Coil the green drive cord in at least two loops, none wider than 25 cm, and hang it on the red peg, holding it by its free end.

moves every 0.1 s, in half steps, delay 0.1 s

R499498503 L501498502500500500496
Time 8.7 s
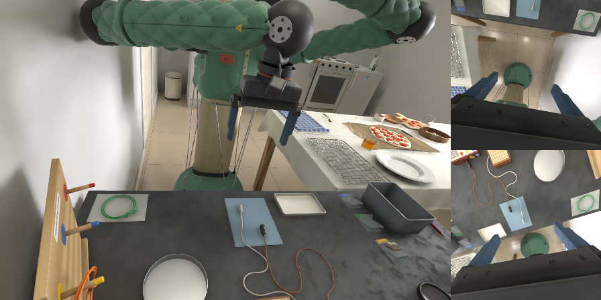C532 R528560357500600500400500492110e423521426 L524522442500600500400500492110e647486458

L496510501
L489532498500502500487
R501496502 L480560492500506500500
L476582486500508500491
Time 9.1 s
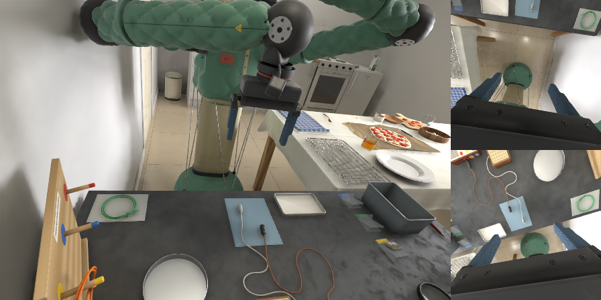C532 R528560357500600500400500492110e423521426 L523525442500600500400500492097e646488457

L472594481500510500500
L468598478498512501491e474560465
R500496504 L465600475498514501500e472560465
L466596472500514500491
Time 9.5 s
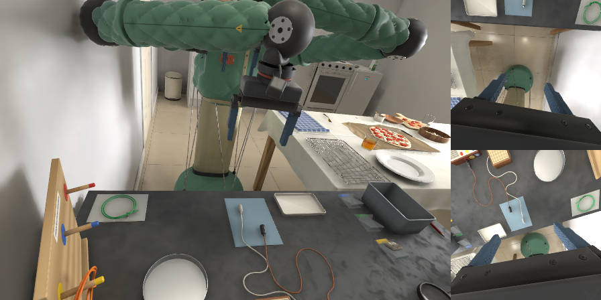C532 R528560357500600500400500492110e423521426 L517547437500600500400500501079e641498450

L465594468500514500500
L465594462498516501490
L463590458498518501500
L462590454500518500491e457560471
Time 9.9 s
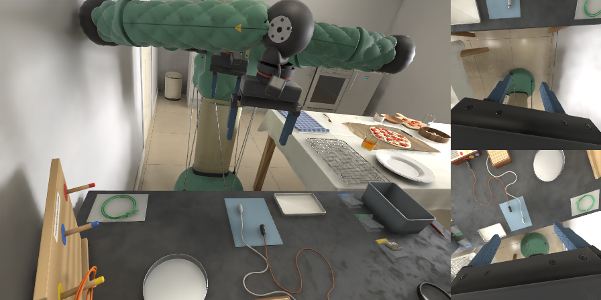C532 R528560357500600500400500492110e423521426 L509567429501600500401501512060e635510444

L460582451500520500500
L459580447498522501490
L456576444498522501500
L454572438498522501500
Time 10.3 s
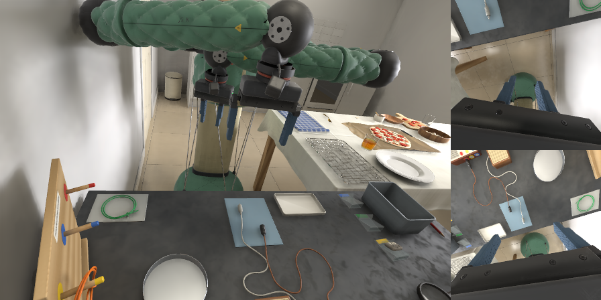C532 R528560357500600500400500492110e423521426 L501585418501600500404501526041e625521438

L452566434498524501500e439550478
L452562433499524503500e437546480
L449556425499526503500e434546482
L446554424498526501500e425550483
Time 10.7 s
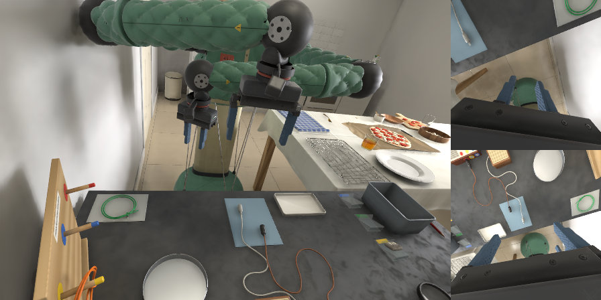C532 R528560357500600500400500492110e423521426 L490600404500600501409500542041e613530434

L446548422498526501500e417542484
L444546423498526501500
L444538418498526501500
L442534419498526501500
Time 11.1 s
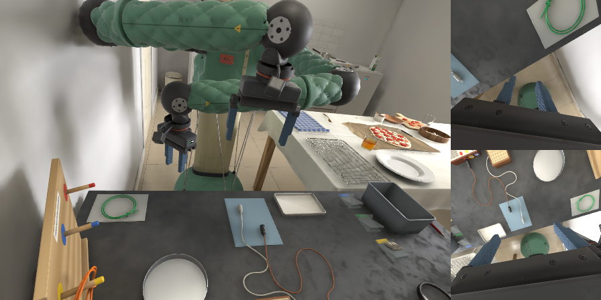C532 R528560357500600500400500492110e423521426 L478611388501600501419500559041e598537431

L440530418498526501500
L441526420499524503500e389534500
L448520429499522503500
L460512442496518501500
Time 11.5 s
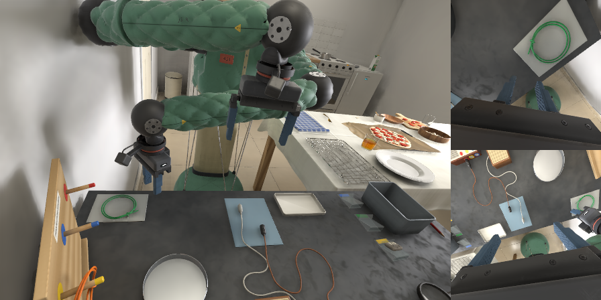C532 R528560357500600500400500492110e423521426 L466618370500600501431499572041e579544430

L477504466496510501500
L493498486498504501500
hold
hold
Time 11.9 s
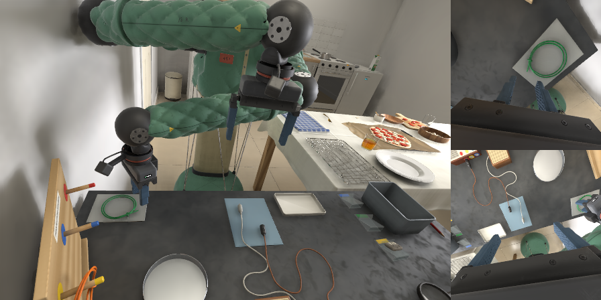C532 R528560357500600500400500492110e423521426 L461620364500600500436500577041e568546431

hold
hold
hold
L501492504
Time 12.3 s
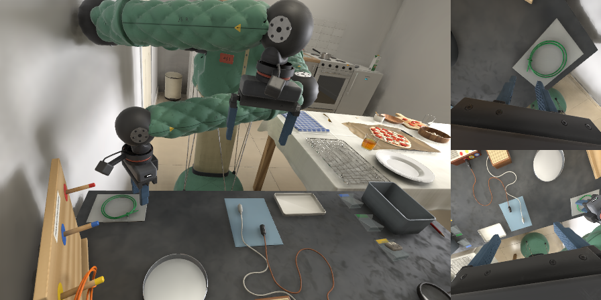C532 R528560357500600500400500492110e423521426 L461620364500600500436500577041e568546431

hold
hold
hold
hold
L507512508500500500479
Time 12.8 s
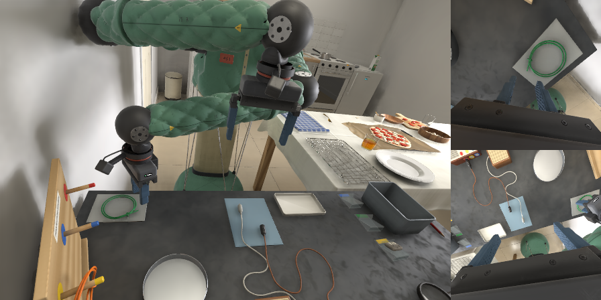C532 R528560357500600500400500492110e423521426 L461619364500600500436500577041e568545431

L511526513
L513542512
L510544509e489534504
L505542509e482534504
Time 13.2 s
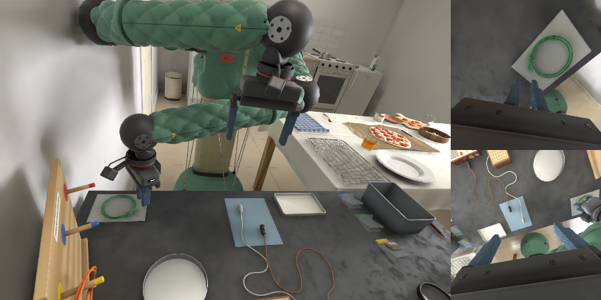C532 R528560357500600500400500492110e423521426 L463626366500600500436500577020e570548431

L502530506e482526504
L501520504e481528505
L501514504e481526505
L501508504e482518504
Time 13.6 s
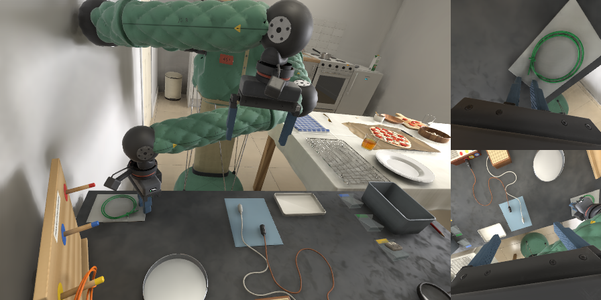C532 R528560357500600500400500492110e423521426 L463633366500600500436500577020e570552431

L503506503
L503506501
L503506501500498500500
hold
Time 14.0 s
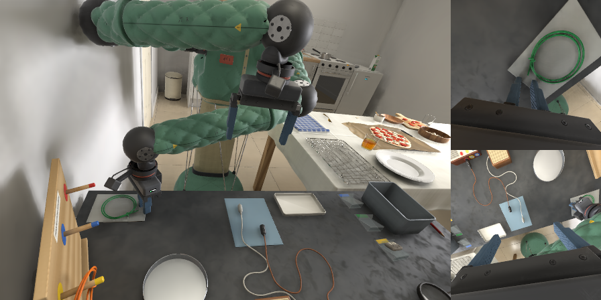C532 R528560358500600500400500492110e423521426 L463633366500600500436500577020e570552431

hold
L503498501
L503494501
L501492502
L498492501
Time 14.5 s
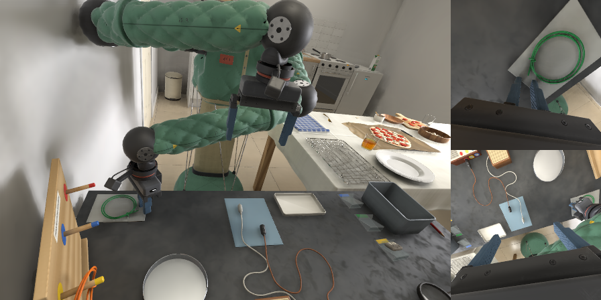C532 R528560357500600500400500492110e423522426 L463633366500600500436500576020e570552431

hold
hold
L503496503500500500489
hold
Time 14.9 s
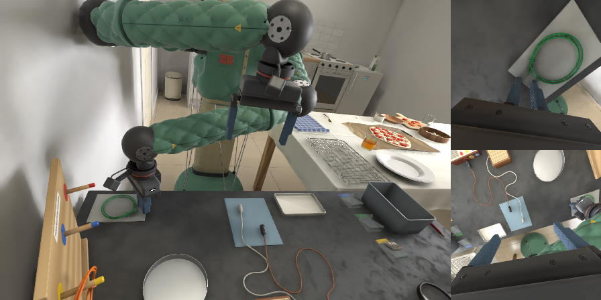C532 R528560358500600500400500492110e423521426 L463633366500600500435500576020e570552431

hold
L501496502
hold
L498496501
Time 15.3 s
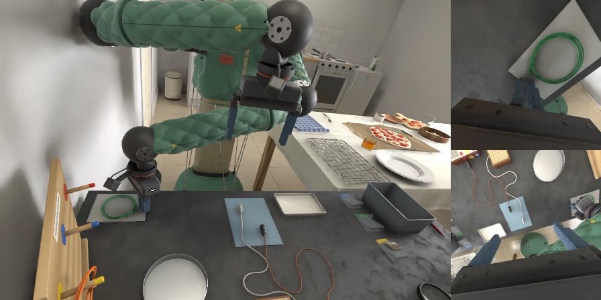C532 R528560357500600500400500492110e423521426 L463633366500600500435500576008e570552431

L495498498
L493498494
L495498491
L497496491
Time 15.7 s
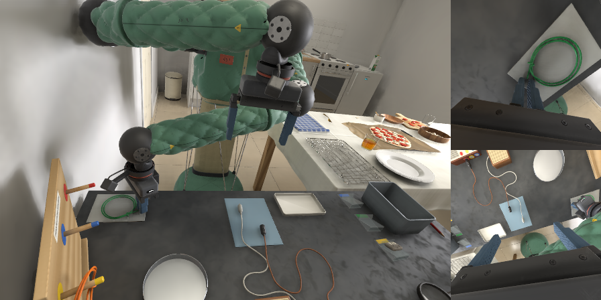C532 R528560357500600500400500492110e423521426 L462633365500600500435500576008e568553431

L498496494
hold
L501496502
L501496502498500501492
hold
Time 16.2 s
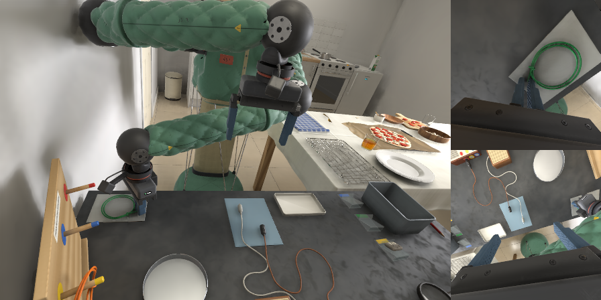C532 R528560357500600500400500492110e423521426 L461633363500600500435500576008e566553432

hold
hold
hold
hold
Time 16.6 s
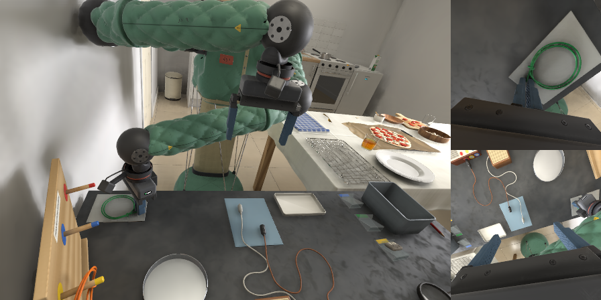C532 R528560357500600500400500492110e423521426 L461633363500600500435500576001e566553432

hold
L501486504
L501476504
L503460501
L503452503
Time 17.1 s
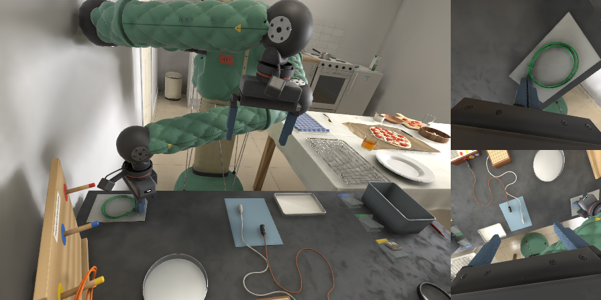C532 R528560357500600500400500492110e423521426 L461631363500600500435500576001e567552431

L501452504e483484500
L501462504
L503476501
L503490501
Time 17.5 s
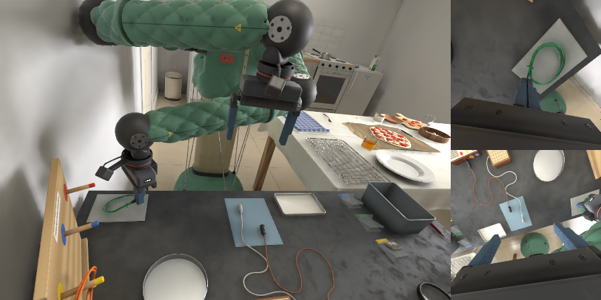C532 R528560357500600500400500492110e423521426 L461622363500600500436500576001e567546431

hold
hold
L502490499492502501500
L501484497482502502500
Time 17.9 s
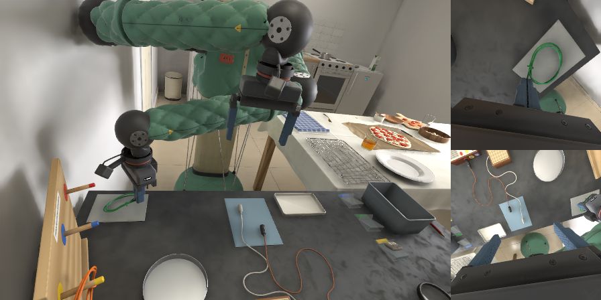C532 R528560357500600500400500492110e423521426 L461622363500600500435500576001e568546431

L502478493469502503500
L504474488461502504500
L506466481453504507500
L508464476450506508500e531472497
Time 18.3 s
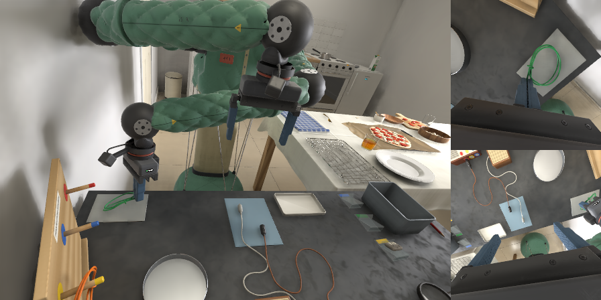C532 R528560357500600500400500492110e423521426 L461618361498598480437514576001e573541430

L507462474447508507500e530470500
L510460471448510509500e530476500
L511460466447512511500
L516460462448512510500
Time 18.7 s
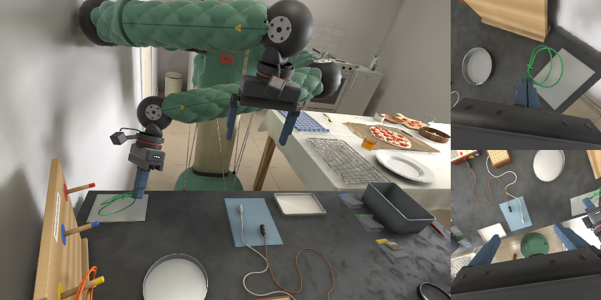C532 R528560357500600500400500492110e423521426 L462612356492586450439535571000e582533430

L517460460449514512500
L518458457449516512500
Re513512495 L518458455450520514500e544536503
Re513512495 L517458453452524515500e546546504
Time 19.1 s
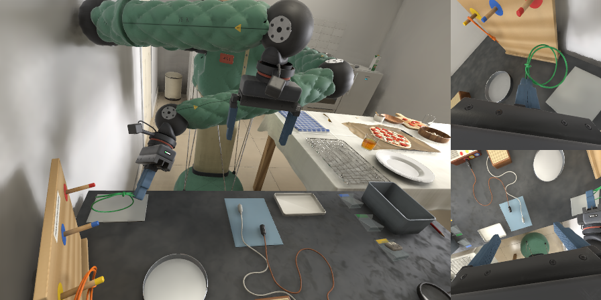C532 R528560357500600500400500492110e423521426 L466603346478558421441557558000e592533430

Re513512495 L519460453458528518500e551564507
L517460453458532520500e557582511
L514458457463536520500
L510462462469540520500
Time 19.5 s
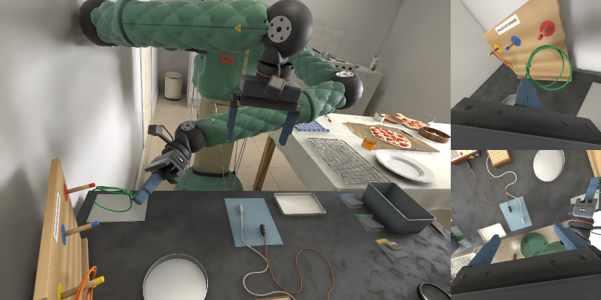C532 R528560357500600500400500492110e423522426 L468595336457528414444566550000e603542432

L505464473476540517500
L500472483481538513500
L497478492488530509500
L497484497494522507500
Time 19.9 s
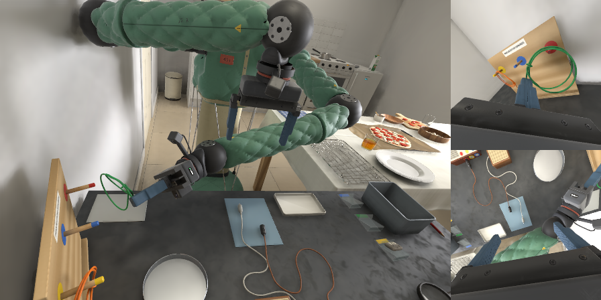C532 R528560357500600500400500492110e423522426 L469589330433508426450569552000e612560435

hold
L503494501499504503500
hold
hold
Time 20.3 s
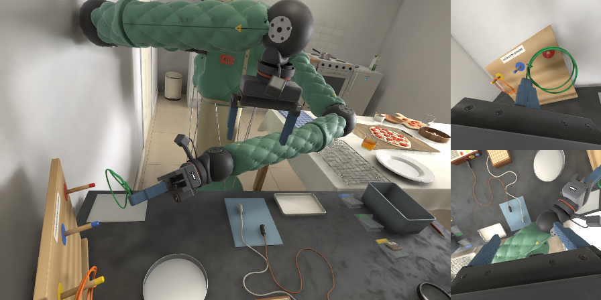C532 R528560357500600500400500492110e423522426 L468587329426504433454569555000e613568437

L501494502498500501500
hold
L494496500
L483496494
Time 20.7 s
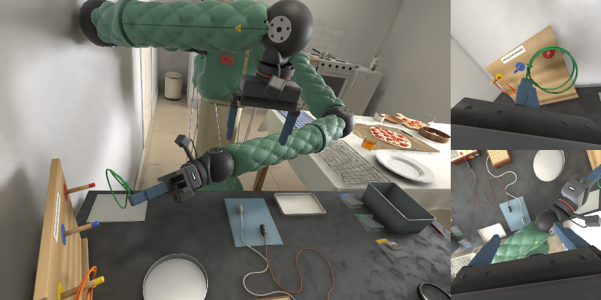C532 R528560357500600500400500492110e423522426 L468587329426504433454570555000e613569438

L467496486
L458498479
L456500478
L456502480
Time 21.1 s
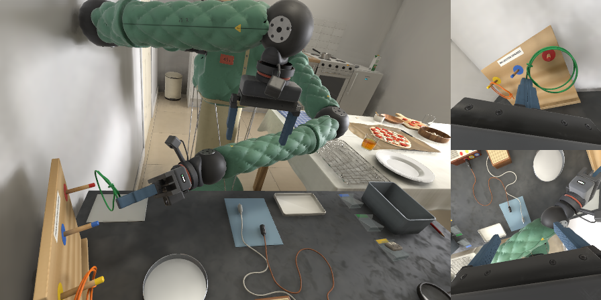C532 R528560357500600500400500492110e423522426 L462588326425503433454570555000e606571436

L461500482
L467502485
L474506486
L480512492
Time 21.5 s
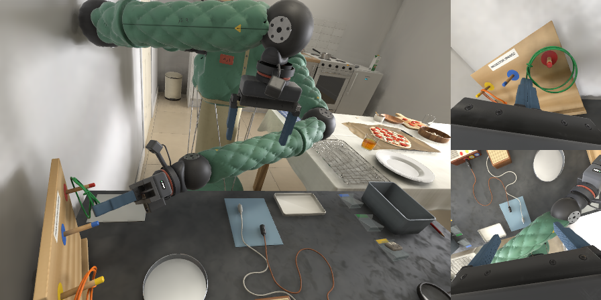C532 R528560357500600500400500492110e423522426 L454589321425503433454570555000e595573435

L490514497
L496510501
L501502502
hold
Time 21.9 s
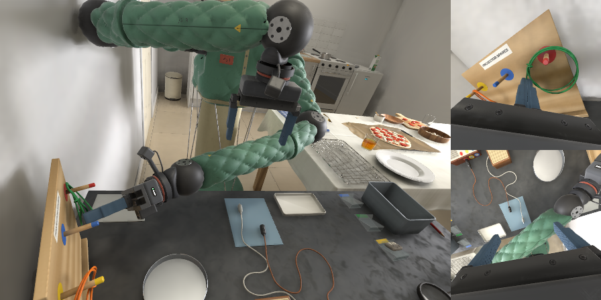C532 R528560357500600500400500492110e423522426 L450593320425504433454570555000e590578436

hold
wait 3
L503492503
hold
hold
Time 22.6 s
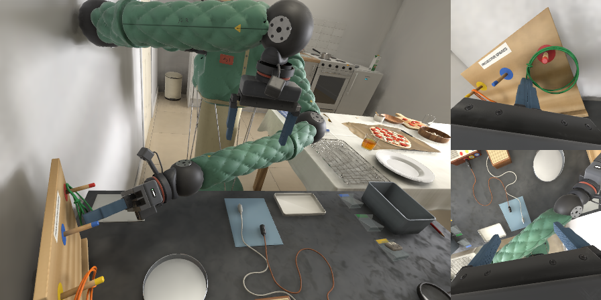C532 R528560357500600500400500492110e423522426 L450593320426503433454570555000e590578436

hold
L501494504500500500510
L501494504500500500509
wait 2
L503494503
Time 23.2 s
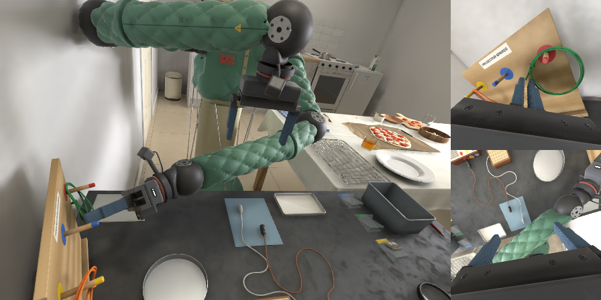C532 R528560357500600500400500492110e423522426 L451593320426504433454569555008e590577436

L507494508
L516492513
L527486522e520500503
L538480529e537492503
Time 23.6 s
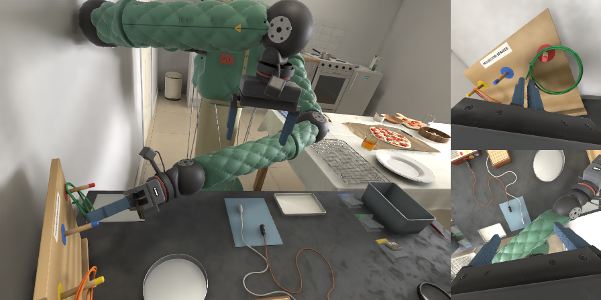C532 R528560357500600500400500492110e423522426 L452593321426504433454570555008e592577436

L559476534e560490506
L570478540500502500540e572494510
L572478540500500500540e571498514
L563480537500500500540e559502515
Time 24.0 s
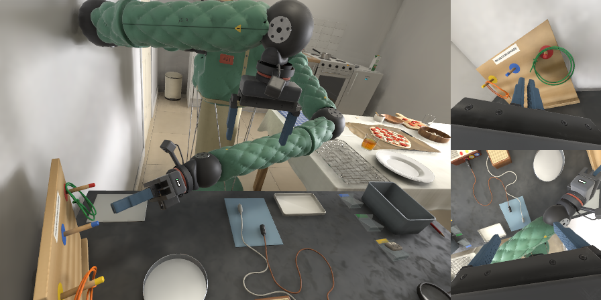C532 R528560358500600500400500492110e423522426 L461591326426504433454570555008e607571437

L553484529500500500540e548506514
L540488522498502501540e532508512
L523492515498502501540e514514508
L509494507500500500533e497518503
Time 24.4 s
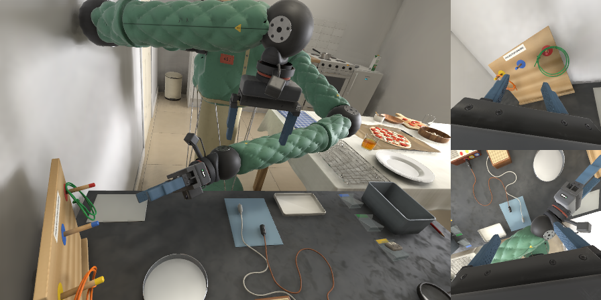C532 R528560358500600500400500492110e422522426 L474588333426504433454570555078e620568439

Le487520500
hold
hold
hold
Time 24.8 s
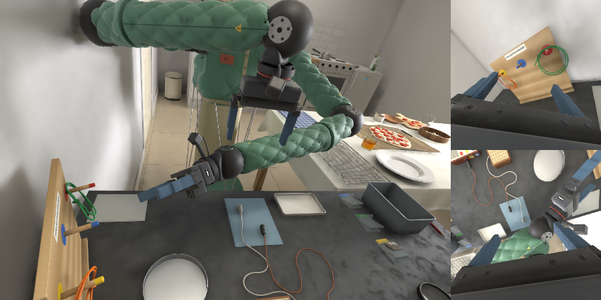C532 R528560357500600500400500492110e423522426 L475587334426504433454570555110e621568440

hold
hold
L499496503
L497498503
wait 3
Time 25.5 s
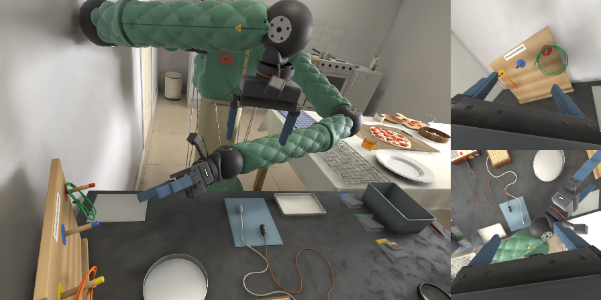C532 R528560357500600500400500492110e423522426 L475588334426504433454570555110e621568440

hold
hold
hold
hold
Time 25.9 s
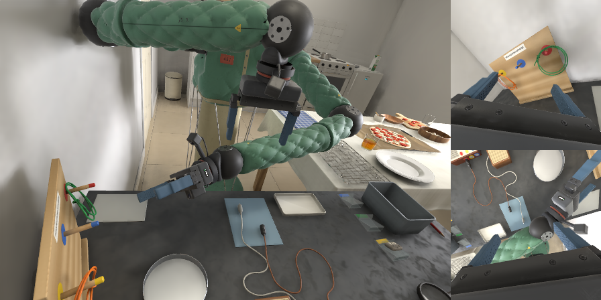C532 R528560357500600500400500492110e423522426 L475588334426504433454570555110e621568440

hold
hold
hold
hold
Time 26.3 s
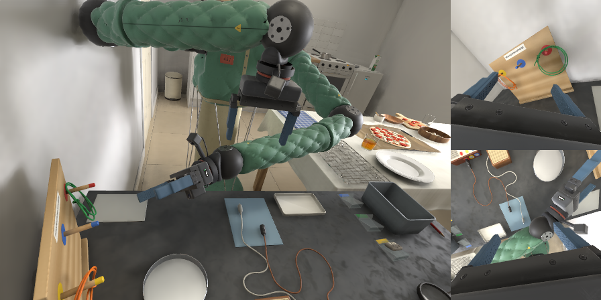C532 R528560357500600500400500492110e423522426 L475588334426504433454570555110e621568440

done
